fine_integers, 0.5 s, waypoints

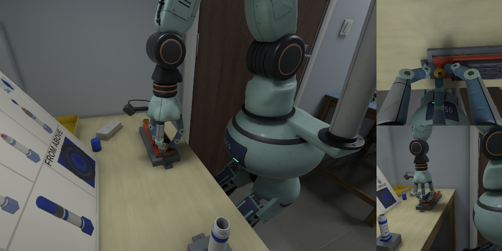R 288 38 51, 0 0 -100, -42 -91 0, 22, tips 0 -18 147, 17 10 147, -16 9 147. Base. Camera 360 469 337, -27 -85 -45, -96 27 7
28783,3761,5111,30684,-6740,-31,2160,0,-1825,14677,1731,979,14673,-1610,862,14731,0,0,0

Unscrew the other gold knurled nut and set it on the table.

28799,3675,5089,30440,7721,-23,509,0,-1114,14334,843,438,14232,-599,468,14154,-1,1,0
